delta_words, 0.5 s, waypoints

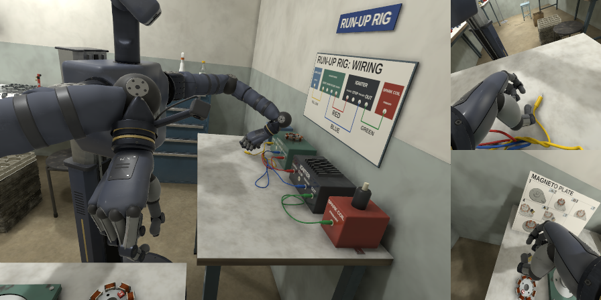R -78 275 284, 25 97 -3, -13 0 -99, 11, tips 17 28 106, 17 66 107, 6 43 74, -10 40 66, -21 39 59. L 166 456 1154, -9 93 35, 97 0 24, 15, tips 17 -26 107, 17 -68 108, 6 -43 74, -10 -40 66, -21 -39 59. Base. Camera 494, 4 38 92, 99 -11 0

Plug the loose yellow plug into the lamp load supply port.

R right 0 open 1t500500500i500500500m500500500r500500500l500500500 L left 5 down 33 away 22 tipaway 0 open 1t500501500i500500500m500499500r500500500l500500500 B500500500
